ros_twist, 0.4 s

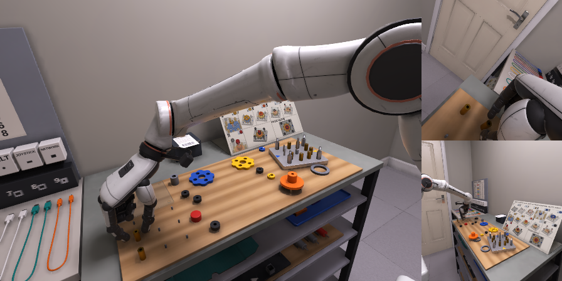R 637 321 841, 1 3 -100, 17 98 4, 12, tips 21 43 177, 22 90 178, 9 61 105, -14 57 94, -30 55 85. Base. Camera 187 414 1257, 71 -56 -42, -65 -76 -8

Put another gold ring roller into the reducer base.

twist: {linear: {x: 0.000, y: 0.000, z: 0.000}, angular: {x: 0.00, y: 0.00, z: 0.00}}
gripper: {position: 0.003}
thumb: {thumb_x: 0.000, thumb_y: 0.015, thumb_z: 0.000}
index: {index_x: 0.002, index_y: -0.011, index_z: 0.000}
middle: {middle_x: 0.000, middle_y: 0.000, middle_z: 0.000}
ring: {ring_x: 0.000, ring_y: 0.000, ring_z: 0.000}
little: {little_x: 0.000, little_y: 0.000, little_z: 0.000}
cmd_vel: {linear: {x: 0.000, y: 0.000}, angular: {z: 0.000}}
